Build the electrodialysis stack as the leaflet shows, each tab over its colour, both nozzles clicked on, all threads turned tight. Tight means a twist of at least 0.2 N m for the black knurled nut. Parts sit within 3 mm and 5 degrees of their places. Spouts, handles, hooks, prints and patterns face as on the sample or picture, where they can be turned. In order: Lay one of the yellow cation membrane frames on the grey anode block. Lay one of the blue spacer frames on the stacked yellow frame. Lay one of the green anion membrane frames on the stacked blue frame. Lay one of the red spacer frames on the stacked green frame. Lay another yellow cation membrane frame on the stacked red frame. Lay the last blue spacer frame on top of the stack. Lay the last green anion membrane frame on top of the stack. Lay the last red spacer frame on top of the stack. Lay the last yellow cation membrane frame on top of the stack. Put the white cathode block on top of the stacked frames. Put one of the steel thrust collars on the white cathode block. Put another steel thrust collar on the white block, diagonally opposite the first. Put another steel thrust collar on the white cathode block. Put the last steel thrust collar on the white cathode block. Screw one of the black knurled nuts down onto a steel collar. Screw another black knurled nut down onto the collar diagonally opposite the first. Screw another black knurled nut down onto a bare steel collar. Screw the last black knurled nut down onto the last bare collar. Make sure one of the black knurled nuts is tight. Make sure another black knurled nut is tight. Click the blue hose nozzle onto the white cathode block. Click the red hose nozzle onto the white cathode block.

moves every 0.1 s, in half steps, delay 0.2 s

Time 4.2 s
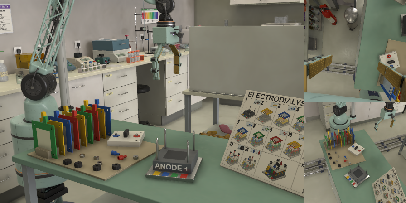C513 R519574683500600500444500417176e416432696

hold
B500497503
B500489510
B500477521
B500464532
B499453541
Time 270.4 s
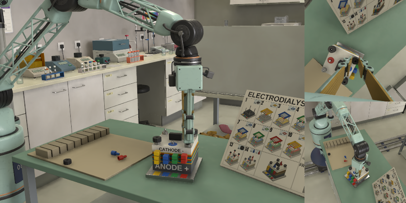C513 R530599539500600500495500400026e430480591

R500500500500578500500
R500500500500580500500
R500500500500580500500
R500500500500578500500
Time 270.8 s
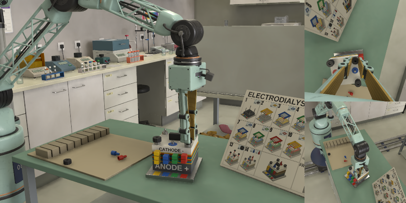C513 R530599539500600500442500419026e430480591

R500500500500578500500
R500500500500580500500
R500500500500580500500
R500500500500580500500
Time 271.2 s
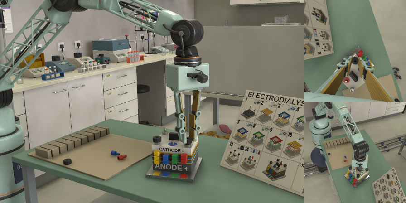C513 R530599539500600500407500463026e430480591

R500500500500580500500
R501500502500578500500
R501500502500578500500
R501500502500580500500
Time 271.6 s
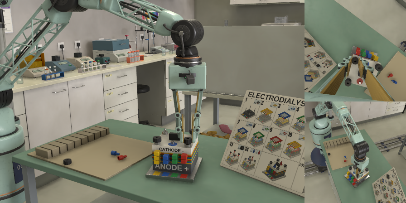C513 R530599539500600500402500520026e430481591

R500500500500580500500
R500500500500580500500
R500500500499580498500
R503500501500580500500
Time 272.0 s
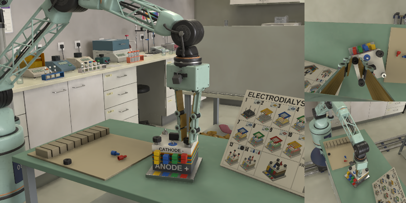C513 R530599539499600500424500565026e430481591

R503500501500578500500
R502500499499578498500
R502500499499580498500
R502500499500576500500
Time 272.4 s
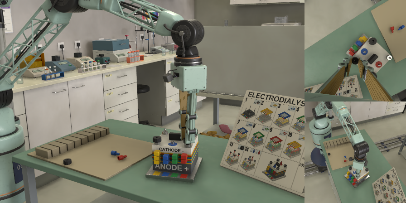C513 R530599539499600500471499596026e430481591

R502500499500548500500
hold
hold
hold
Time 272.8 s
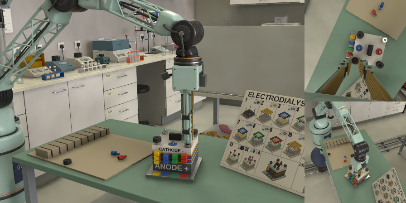C513 R530599539500600501527500596026e430481591

R502500499499494498510
R502500499499484498508
R502500499500458500500
R500502500500434500500
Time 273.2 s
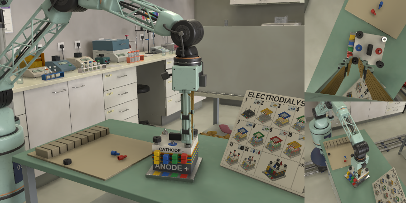C513 R530599539500600500525500597028e430481591

R500500500500420500500
R498500501500418500500
R500500500500418500500
R500500500500420500500
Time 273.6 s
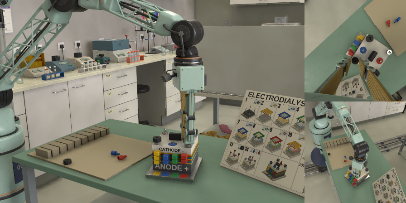C513 R530599539500600500479500598035e430481591

R500500500500420500500
R500500500500420500500
R500500500500420500500
R500500500500420500500
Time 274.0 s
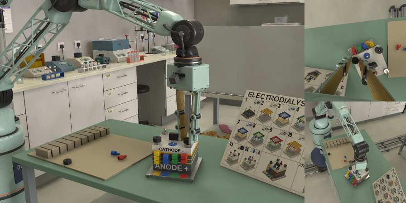C513 R530599539500600500429500570035e430481591

R500500500500418500500
R500500500500418500500
R500500500500420500500
R500500500500420500500
